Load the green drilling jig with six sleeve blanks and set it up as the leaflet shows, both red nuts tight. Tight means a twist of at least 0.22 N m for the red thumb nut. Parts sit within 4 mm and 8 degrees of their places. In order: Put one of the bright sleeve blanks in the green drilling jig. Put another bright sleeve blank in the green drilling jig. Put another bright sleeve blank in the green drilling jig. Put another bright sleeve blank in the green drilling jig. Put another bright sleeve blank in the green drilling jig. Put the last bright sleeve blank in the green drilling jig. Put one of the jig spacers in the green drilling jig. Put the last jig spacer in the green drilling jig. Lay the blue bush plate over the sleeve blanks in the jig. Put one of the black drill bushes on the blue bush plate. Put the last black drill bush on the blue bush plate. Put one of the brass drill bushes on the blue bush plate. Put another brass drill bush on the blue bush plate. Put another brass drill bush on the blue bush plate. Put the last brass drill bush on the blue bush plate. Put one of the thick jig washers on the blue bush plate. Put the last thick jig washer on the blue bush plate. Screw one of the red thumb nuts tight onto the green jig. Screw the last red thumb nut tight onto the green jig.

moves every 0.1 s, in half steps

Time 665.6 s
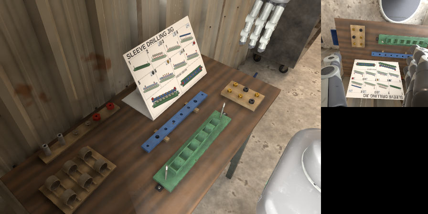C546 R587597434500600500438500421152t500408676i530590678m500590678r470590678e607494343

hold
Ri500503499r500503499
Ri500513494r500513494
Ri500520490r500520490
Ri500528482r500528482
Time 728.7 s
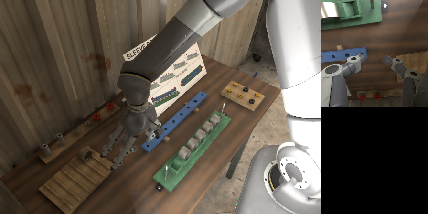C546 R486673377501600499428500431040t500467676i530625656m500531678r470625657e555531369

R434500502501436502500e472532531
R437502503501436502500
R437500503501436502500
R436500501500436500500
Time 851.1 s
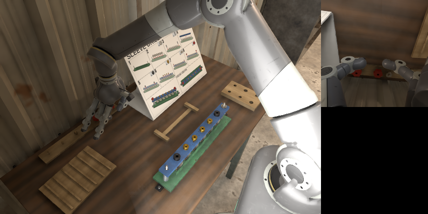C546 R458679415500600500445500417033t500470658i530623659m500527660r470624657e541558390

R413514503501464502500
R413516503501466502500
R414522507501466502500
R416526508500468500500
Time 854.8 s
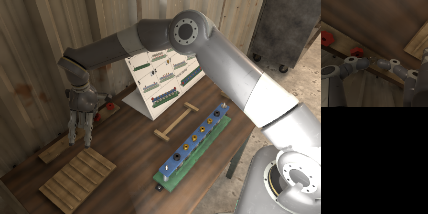C546 R438686412499600500485500401016t500477658i530612667m500516661r470611668e525574388

R577466433500478500500e563416500
R580468431499474498500i500493504r500494503
R580472431498474497500r500493504
R580472431496474498500i500495503r500493504
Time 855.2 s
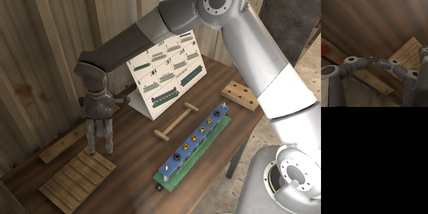C546 R456678397499600501504501400016t500477658i530605672m500516661r470604672e539556387

R580474431497474499500i500495503r500493503
R581474433499474498500
R581474433499474498500e557446478
R580474431498474497500r500497501
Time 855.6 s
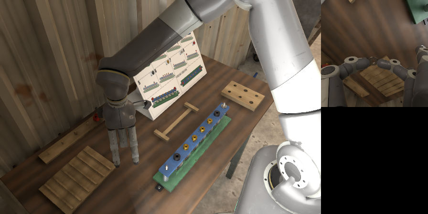C546 R474673382499600501524501403016t500477658i530600674m500516661r470597675e552542381

R582476435496472498500
R582480435497470499500
R585484435499468498500
R587488439499466498500
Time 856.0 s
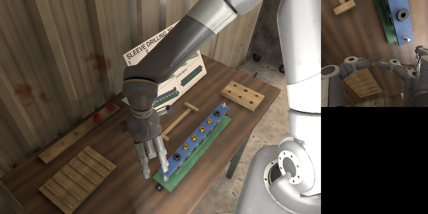C546 R493668367499600501546501411016t500477659i530600675m500516661r470594676e565530373

R583496443499468498500
R575506450499470498500
R552520466496480498500
R525530483496490498500
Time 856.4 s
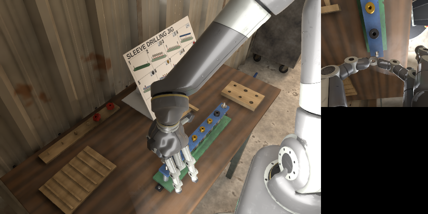C546 R510669357499600501564501423016t500477659i530600675m500516661r470594676e573524365

R507524496
hold
hold
hold
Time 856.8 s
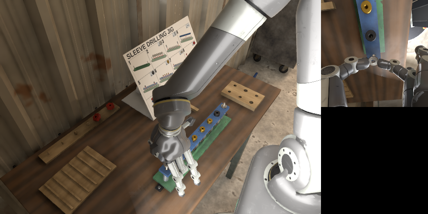C546 R511672356500600500565500424016t500477659i530600675m500516661r470594676e571526367

hold
hold
R498500501
hold
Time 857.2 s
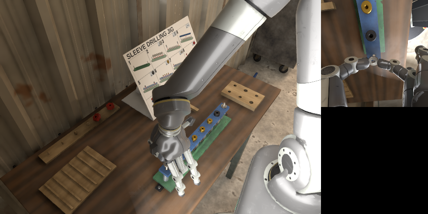C546 R510672357500600500565500424016t500477659i530600675m500516661r470594676e571526367

hold
hold
R501504497
R501508497
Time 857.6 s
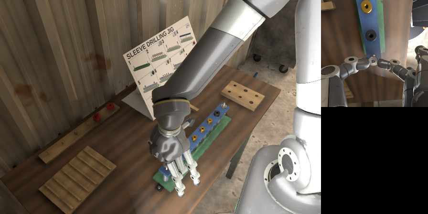C546 R510673357500600500565500424016t500477659i530600675m500516661r470594676e570526368

R502510499
R502510499
R500514500
R500518500
